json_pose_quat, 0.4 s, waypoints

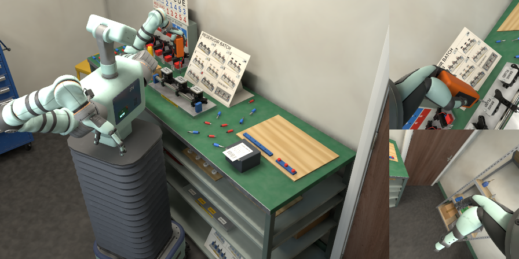R 353 -432 505, 0 0 -100, 100 0 0, 81, tips 13 -10 103, 18 89 104, 3 90 105. L -7 585 306, 0 0 -100, -61 -79 0, 35, tips 14 -14 104, 20 -63 105, 7 -62 106. Base. Camera 1057 -1141 1284, -40 69 -60, 88 47 -4
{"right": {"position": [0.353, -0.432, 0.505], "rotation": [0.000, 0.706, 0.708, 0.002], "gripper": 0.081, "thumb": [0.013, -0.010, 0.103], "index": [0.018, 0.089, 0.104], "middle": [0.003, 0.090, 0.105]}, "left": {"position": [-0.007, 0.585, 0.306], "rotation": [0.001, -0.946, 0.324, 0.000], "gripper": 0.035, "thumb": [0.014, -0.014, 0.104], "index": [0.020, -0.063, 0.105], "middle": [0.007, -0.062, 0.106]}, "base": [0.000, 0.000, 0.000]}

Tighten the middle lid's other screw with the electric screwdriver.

{"right": {"position": [0.354, -0.433, 0.505]}, "left": {"position": [0.016, 0.572, 0.296], "rotation": [-0.003, -0.894, 0.449, -0.002], "gripper": 0.021, "thumb": [0.019, -0.056, 0.085], "index": [0.018, -0.041, 0.098], "middle": [0.005, -0.041, 0.096]}}
